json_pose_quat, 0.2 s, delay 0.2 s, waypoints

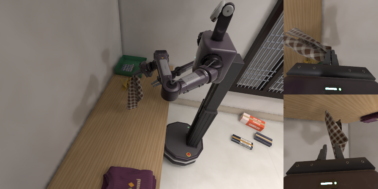R 432 -45 243, 74 64 -21, -65 76 0, 26. L 560 134 477, 82 1 -57, 57 1 82, 2. Base. Camera 332 998 1145, 14 -70 -70, -98 -22 2
{"right": {"position": [0.432, -0.045, 0.243], "rotation": [0.589, -0.269, 0.730, 0.220], "gripper": 0.026}, "left": {"position": [0.560, 0.134, 0.477], "rotation": [0.325, 0.623, 0.632, 0.327], "gripper": 0.002}, "base": [0.000, 0.000, 0.000]}

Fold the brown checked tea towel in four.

{"right": {"position": [0.433, -0.044, 0.243], "rotation": [0.590, -0.267, 0.730, 0.220]}, "left": {"gripper": 0.000}, "base": [0.000, -0.001, 0.000]}
